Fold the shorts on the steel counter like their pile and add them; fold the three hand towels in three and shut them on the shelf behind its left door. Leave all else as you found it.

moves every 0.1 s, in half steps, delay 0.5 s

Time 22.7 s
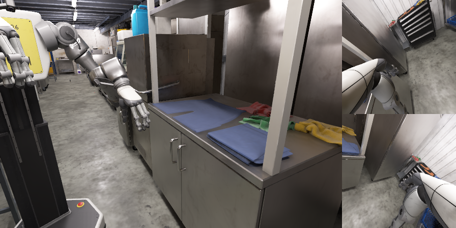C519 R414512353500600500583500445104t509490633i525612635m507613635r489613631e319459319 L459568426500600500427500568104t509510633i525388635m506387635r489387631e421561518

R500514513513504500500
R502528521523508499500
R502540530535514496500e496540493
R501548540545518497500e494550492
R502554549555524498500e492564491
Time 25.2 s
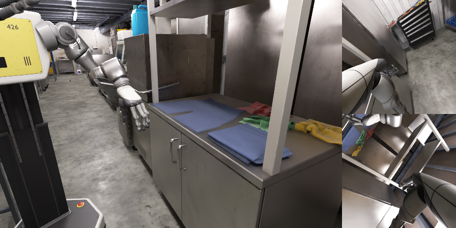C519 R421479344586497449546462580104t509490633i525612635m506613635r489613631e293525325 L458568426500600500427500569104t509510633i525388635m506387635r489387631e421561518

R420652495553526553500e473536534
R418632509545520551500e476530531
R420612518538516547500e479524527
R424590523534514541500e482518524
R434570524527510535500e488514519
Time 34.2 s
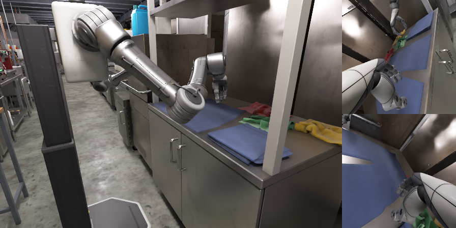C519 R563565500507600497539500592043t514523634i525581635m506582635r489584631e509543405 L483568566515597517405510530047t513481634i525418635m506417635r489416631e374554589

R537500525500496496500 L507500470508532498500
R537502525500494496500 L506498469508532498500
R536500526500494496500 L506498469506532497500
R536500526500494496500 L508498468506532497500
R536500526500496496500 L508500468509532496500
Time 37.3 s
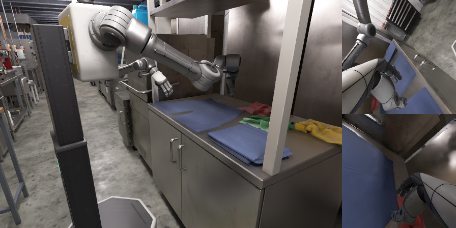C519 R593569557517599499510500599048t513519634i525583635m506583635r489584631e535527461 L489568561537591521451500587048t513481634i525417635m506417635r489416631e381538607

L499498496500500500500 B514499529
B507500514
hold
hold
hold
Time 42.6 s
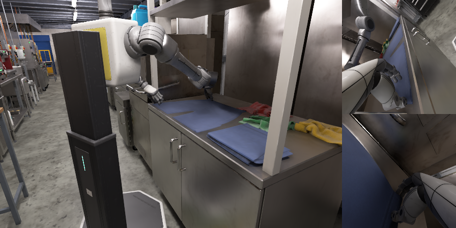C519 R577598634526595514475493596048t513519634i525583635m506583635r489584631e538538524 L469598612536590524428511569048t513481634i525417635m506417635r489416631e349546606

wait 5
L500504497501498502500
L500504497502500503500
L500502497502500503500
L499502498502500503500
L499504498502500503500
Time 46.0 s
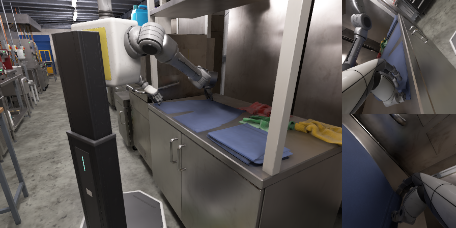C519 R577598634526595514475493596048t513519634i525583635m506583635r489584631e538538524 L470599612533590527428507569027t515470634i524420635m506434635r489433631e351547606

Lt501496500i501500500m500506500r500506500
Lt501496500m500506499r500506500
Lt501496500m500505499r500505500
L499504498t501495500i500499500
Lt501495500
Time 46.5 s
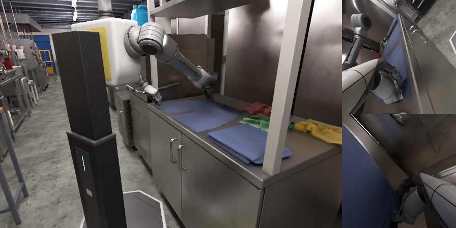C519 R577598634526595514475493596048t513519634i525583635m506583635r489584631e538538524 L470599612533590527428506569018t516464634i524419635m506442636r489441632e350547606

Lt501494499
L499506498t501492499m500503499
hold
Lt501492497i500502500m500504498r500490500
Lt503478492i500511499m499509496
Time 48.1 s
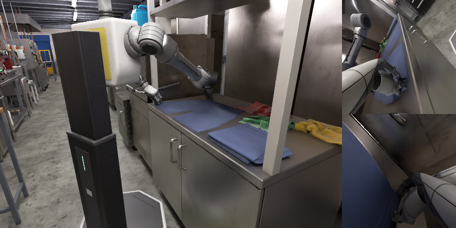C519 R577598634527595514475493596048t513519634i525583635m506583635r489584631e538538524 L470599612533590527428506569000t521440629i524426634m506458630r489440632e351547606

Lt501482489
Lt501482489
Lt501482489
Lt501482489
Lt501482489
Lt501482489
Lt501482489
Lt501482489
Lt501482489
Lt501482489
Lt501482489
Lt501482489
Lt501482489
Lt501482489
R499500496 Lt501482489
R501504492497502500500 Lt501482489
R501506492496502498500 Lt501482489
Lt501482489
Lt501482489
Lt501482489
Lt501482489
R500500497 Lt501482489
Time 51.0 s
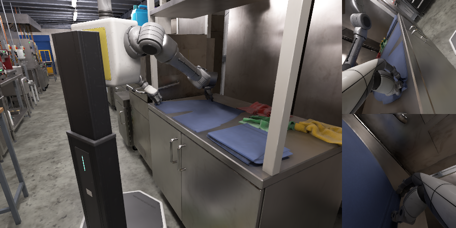C519 R578599633527595512475495597048t513519634i525583635m506583635r489584631e538538524 L470599612533590527428506569000t521440629i524426634m506458631r489440632e351547606

Lt501482489
Rt500499500 Lt501482489
Lt501482489
Lt501482489
Lt501482489
Rt501504500i500497500m500496500r500496500 Lt501482489
Rt501505500i500495500m500495500r500495500 Lt501482489
Rt501505500m500495500r500495500 Lt501482489
Rt501505500i500495500m500495500r500495500 Lt501482489
Rt501505500i500495500m500495500r500495500 Lt501482489
Rt501505500i500495500m500495500r500495500 Lt501482489
Rt501506500i500495500m500495500r500495500 Lt501482489
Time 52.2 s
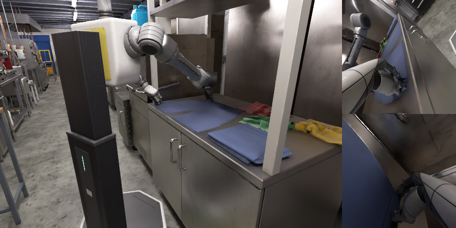C519 R578599633528595512475495597047t513519634i525583635m506582635r489583631e538538524 L470599612533590527428506569000t521440629i524426634m506458631r489440632e351547606

Rt501506500i500495500m500495500r500495500 Lt501482489
R500504497t501507500i500495500m500495500r500495500 Lt501482489
Rt501507500i500495500m500495500r500495500 Lt501482489
Rt501507500i500495500m500495500r500495500 Lt501482489
Rt501508499i500494500m500495500r500495500 Lt501482489
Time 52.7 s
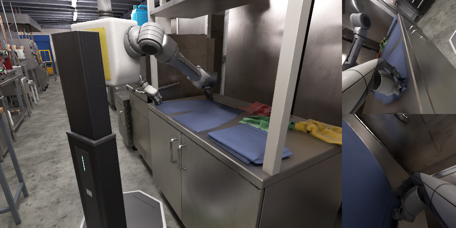C519 R578599633528595512475495597035t514523635i525576635m506573635r489574631e538538524 L470599612533590527428506569000t521440629i524426634m506458631r489440632e351547606

R499504496t501508499i500494500m500495500r500495500 Lt501482489
Rt501508500i500494500m500495500r500495500 Lt501482489
Rt501506500i500494500m500495500r500495500 Lt501482489
Rt501507500i500494500m500494500r500495500 Lt501482489
Rt501508499i500493499m500494499r500495500 Lt501482489
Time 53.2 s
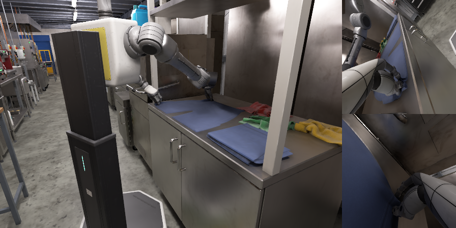C519 R578599633528595512475495597021t515530635i525569636m506565635r489566631e538538525 L470599612533590527428506569000t521440629i524426634m506458631r489440632e351547606

Ri500492499m500494499r500494500 Lt501482489
Rt501504499i500492499m500494499r500495500 Lt501482489
Rt502514496i499494498m500496498 Lt501482489
R499504496t504529490i497487494m499492495 Lt501482489
Rt506541482i495482491m499488493 Lt501482489
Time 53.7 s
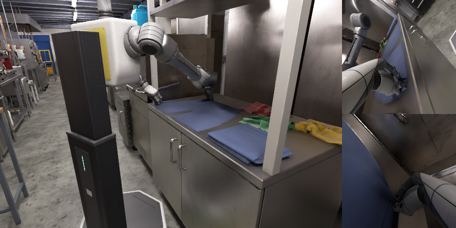C519 R578599633528595512475495597006t516537636i525561636m506558636r489558632e538538524 L470599612533590527428506569000t521440629i524426634m506458631r489440632e351547606

Rt506544480i495481490m499487493 Lt501482489
R499504496t506543480 Lt501482489
Rt506542480 Lt501482489
Rt506542480 Lt501482489
Rt506542480 Lt501482489
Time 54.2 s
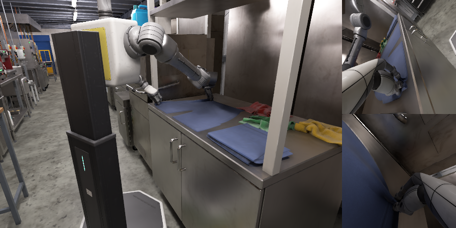C519 R578598633528595512475495597002t516536636i525554636m506556636r489552632e538538524 L470599612533590527428506569000t521440629i524426634m506458631r489440632e351547606

R500506497t506542480 Lt501482489
Rt506542480 Lt501482489
R499504496t506542480 Lt501482489
Rt506541480 Lt501482489
Rt506541480 Lt501482489
Rt506541480 Lt501482489
Rt506541480 Lt501482489
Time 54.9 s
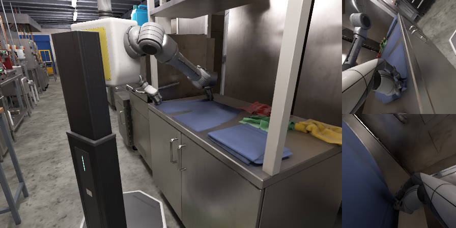C519 R578599633528595512475495597002t516539636i525556636m507557637r489551632e538538524 L470599612533590527428506569000t521440629i524426634m506458631r489440632e351547606

Rt506541480 Lt501482489
Rt506541480 Lt501482489
R499506498t506541480 Lt501482489
Rt506541480 Lt501482489
Rt506541480 Lt501482489
R499504496t506541480 Lt501482489
Rt506541480 Lt501482489
Rt506541480 Lt501482489
Rt506541480 Lt501482489
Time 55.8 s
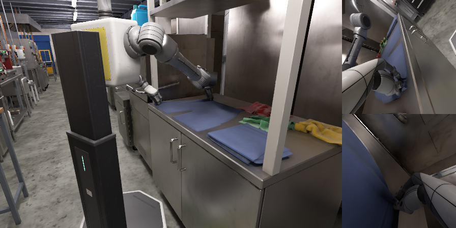C519 R578599633528595512475495597002t517539636i525556636m507557637r489551632e538538524 L470599612533590527428506569000t521440629i524426634m506458631r489440632e351547606

Rt506541480 Lt501482489
Rt506541480 Lt501482489
R499500496t506541480 L499498496t501482489
R501492494t506541480 L499482491t501482489
R501486494498498501500t506541480 L501468487502500503500t501482489
R501480492t506541480 L503462483t500488493i500509498m500499500
R503474490498498501500t506541480 L504462482500500503500t499496498i500505500m500497502
R503476490t506541480 L507464483497502502500t499499500i500503500m500496502
R503476490497498500500t506541480 L509464481497504502500t499499500
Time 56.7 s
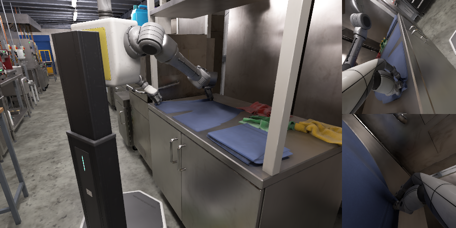C519 R578598633528595512475495597002t517539636i525556636m507557637r489551632e538538524 L470599612533590527428506569000t521440629i524426634m506457631r489440632e351547606

R503478490496498501500t506541480 L509464481498504501500t499498499
R503476490497498502500t506541480 L509464481497504502500t499498499
R502476489497498502500t506541480 L506466481t499498499
R502476489497498502500t506541480 L506464481497504502500t499498499
R503476490497498502500t506541480 L508464480t499498499
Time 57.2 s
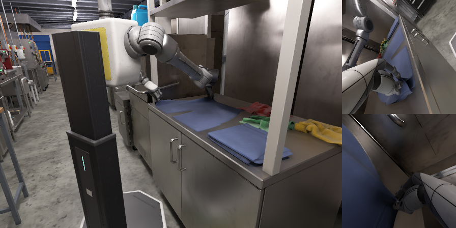C519 R578594632527596511474496596001t517539636i525556636m507557637r489551632e540537522 L471590608531591527428504569000t520440629i525425635m506456632r489440632e352545608

R504480492t506541480 L507472485500502503500t499498499
Rt506541480 Lt499498499
Rt506541480 Lt499498499
Rt506541480 Lt499498499
Rt506541480 Lt499498499
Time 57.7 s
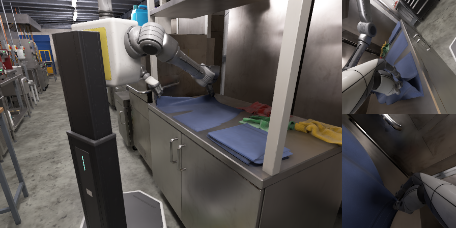C519 R579588630525596508472499596001t517539636i525556636m507557637r489551632e543534521 L473581604530592524430505571000t521440629i525425635m506455632r489440632e355541612

Rt506541480 L499498496t499498499
Rt506541480 Lt499498499
Rt506541480 Lt499498499
Rt506541480 Lt499498499
Rt506541480 Lt499498499
Rt506541480 Lt499498499
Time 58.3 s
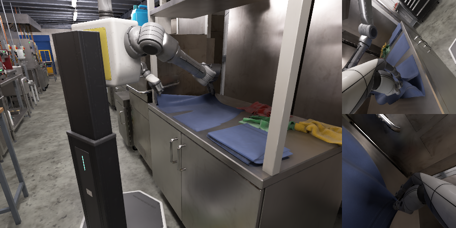C519 R580586629525597507471500596001t517539636i525556636m507557637r489551632e544533521 L474578602529593523431504572000t521440629i525425635m506455632r489440632e357540613

R498496497t506541480 L499496498t499498499
R499480496503498500500t506541480 L503474493498504504500t499498499
R501460494t506541480 L508446487496506508500t499498499
R502452496506498501500t506541480 L511432485494506509500t499496498i499505499m500499501
R503452493507498503500t506541480 L512432482494506509500t499496498
R506458484507498503500t506541480 L516440471495506511500t499496498
R511466475506498501500t506541480 L520450459496504512500t499497499
R514472468504498502500t506541480 L524452451496504512500t499498499i500504499
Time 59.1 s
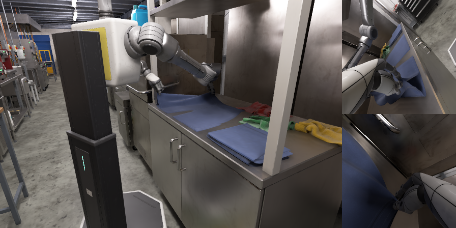C519 R580583629525597509471499596001t517539636i525556636m507557637r489551632e545533520 L474574601528594522432504573000t521440629i525425635m506455632r489440632e358538614

R514470468505496504500t506541480 L524452451495504511500t499498499
R514472468507496503500t506541480 L526458450495506511500t499498499r500501500
R514478465507498503500t506541480 L526466447495506511500t499498499
R515478462505498504500t506541480 L527468444497504510500t499498499e573490502
R517478461505498504500t506541480 L528468443499504508500t499498499
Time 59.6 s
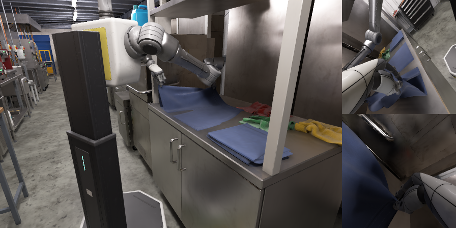C519 R582573626523596514469494595001t517539636i525556636m507557637r489551632e550532515 L478559594520597517435500576000t521440629i524425635m506455632r489440632e369529622

R518482463506498501500t506541480 L527472441500504507500t499498499
R516486464506496501500t506541480 L527476441501504504500t499498499
R515488462505496504500t506541480 L528480439502504503500t499498499
R515488462505498504500t506541480 L528484439502506503500t499498499
R518492460504498502500t506541480 L528488439502506503500t499498499
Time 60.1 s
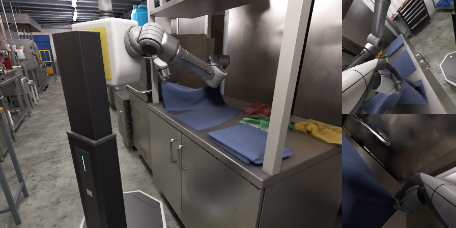C519 R586567617520596520467488594001t517539636i525557636m507557637r489551632e555533505 L485549580511599513439496579000t521440629i524425635m506455632r489441632e387524625

R517492461506498501500t505541480 L528492439503504500500t499498499
R517496461505498504500t505541480 L525496438503504500500t499498499
R515498462505498504500t505541480 L525498438503504500500t499496498i500505499
R517500461506498501500t505541480 L528502439504504502500t500493497i499507499m501500500
R517502461506496501500t505541480 L528506439504506502500t499496498i499505499m500499500
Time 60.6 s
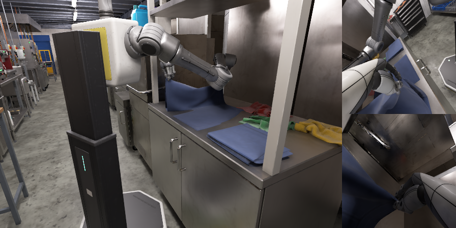C519 R591564608518595526465482592001t517540636i525557636m507557637r489551632e559534494 L493544564507599514443492581000t521440629i524425635m506455632r489441632e406520623

R515506462505496504500t505541480 L526510440503506500500t500493497i499507498m500501500
R515508462505498504500t505541480 L526514440503504500500t500490495i499510498
R513510464505498504500t505541480 L524518441503504500500t500487493i499512497m500502499
R516510464506498501500t505540480 L524520441503504500500t501484490i499514496m500503498
R514514465506498501500t505540480 L524524444503506500500t501481488i499515495m499503497e546514458
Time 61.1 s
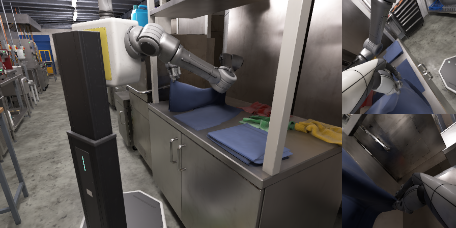C519 R596564598516594531463477590001t517540636i525557636m507558637r489551632e561536484 L502544547505598518446488583000t521440629i524425635m506455632r489441632e424518617

R513518466505498504500t505540480 L522528445503506500500t501481488m499503498e540516457
R513520466505498504500t505540480 L521532446503504500500t501482489i499515496e538516456
R514520468504496502500t505540480 L522534448503504500500t501482489
R512524469506496501500t505540480 L521538451503506500500t501482489
R512526472507498503500t505540481 L519542454504506499500t501483489
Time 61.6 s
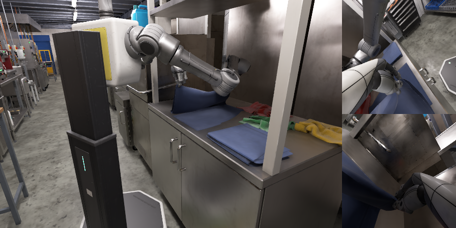C519 R601567588513592536462471588001t517540636i525557636m507558637r489551632e561537476 L509549532504598521450484585000t521439629i524425635m506456632r489441632e439519607

R510530473505498504500t505540481 L518546456504504499500t501483489
R510528473504498502500t505540481 L516548457503504500500t501483489e526502464
R507530475504498502500t505540481 L515550460503504500500t501483490e530476476
R507532478507498503500t505540481 L514552465503506500500t501483490e533460481
R508534480507498503500t505540481 L511556467503506500500t501483490e534458478
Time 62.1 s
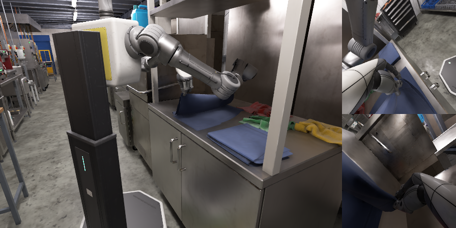C519 R605573580510591541460466585001t517540635i525557636m507558637r489551632e560540470 L516559518503597524454480587000t521438629i525424635m505459630r489441632e450523595

R508532480504498502500t505540480 L512554472503504500500t501483489e530460476
R502520486501498502500t505540480 L506534481t501483489e519476482
Rt505540480 Lt501483489
R496498501t505540480 Lt501485491i498515496m500499501
Rt505540480 Lt499493496i499510498m500497502
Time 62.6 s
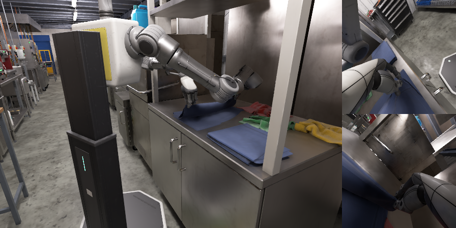C519 R608582573506588546460460582001t517540636i525557636m507558638r489551632e558543467 L521573507502596528459475588000t521437629i525424635m505459630r489441632e458519586

Rt505540480 Lt498500500i499505499m501495503
Rt505540480 Lt499500500
R497496500t505540480 Lt499499500
Rt505540480 L496498501t499499500
R496494501t505540480 Lt499499499
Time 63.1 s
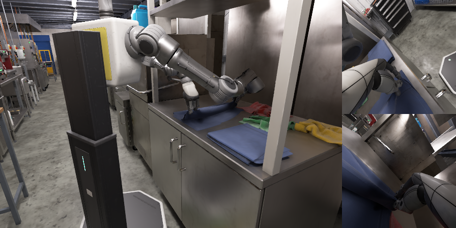C519 R609586571505588547459458581001t517540635i525557636m507558638r489551632e557544468 L523579504502596529460474588000t521437629i525424635m505458630r489441632e462514583

Rt505540480 Lt499499499
Rt505540480 Lt499499500
Rt505540480 Lt499499500
Rt505540480 Lt499499500
Rt505540480 Lt499499499
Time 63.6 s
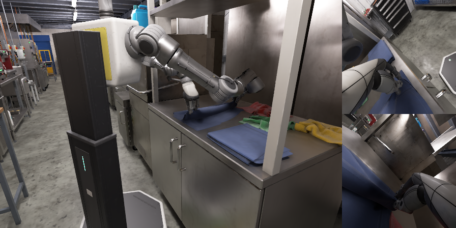C519 R609586571505588547459458581001t517540635i525557636m507558638r489551632e557544468 L523579504502596529460475588000t521438629i525424635m506455632r489441632e462514583

R499500498502500499500t505540480 L498504494t499499499e503494498
R501506494t505540480 L501512487496500498500t499499499e508488494
R501510492t505540480 L504520482493500497500t499499500e512484489
R503510490501500502500t505540480 L506522481493500497500t499497499i499507499e509490489
R503510490t505540480 L503524480493500497500t499497499e505508487
R500510490t505540480 L504522482492500496500t499494497i499509498m499500500
R500510490t505540480 L504522482492500496500t499497498i500507498m500499500
R503510490t505540480 L503522480492500496500t499494497i499509498m500499500
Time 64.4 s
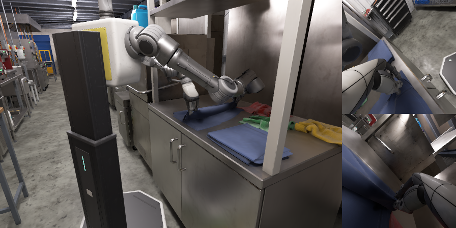C519 R610587571505588548459458581001t517540635i525557636m507558638r489551632e557545468 L523581503503596528460476588000t521439629i525424635m506455632r489441632e463513582

R503512490t505540480 L503524480492500496500t500490495i499510498m500501500
R505514489t505540480 L503526483492500496500t500487493i499512497m500502500
R505516489t505540480 L501526484491500494500t501484491i499514496m500502499
R503514490t505540480 L501524484491500494500t501481488i498516495m500503498
R501510492t505540480 L500520486492500496500t501482488
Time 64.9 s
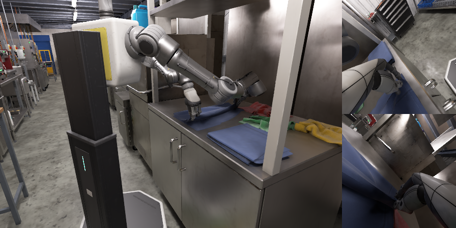C519 R611591569505587548460457581001t517540635i525557636m507558638r489551632e556545468 L526587498505598522459482590000t521439629i525425635m505456632r489441632e464515580

R499504496t505540480 L499510491t501482488
Rt505540480 Lt501482489
Rt505540480 Lt501482489
Rt505540480 Lt501482489
Rt505540480 Lt501482489
